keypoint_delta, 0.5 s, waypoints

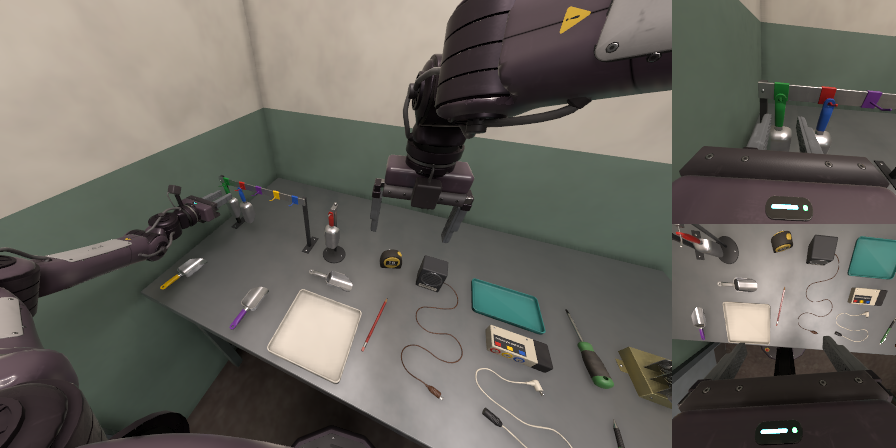R 128 266 283, 0 100 0, 97 0 -23, 110. L -395 454 651, 39 12 91, 92 0 -40, 36. Base. Camera 637, 0 67 74, 100 0 0

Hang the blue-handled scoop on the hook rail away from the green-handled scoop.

R501500500 L560501484500496500500496500 B500500500
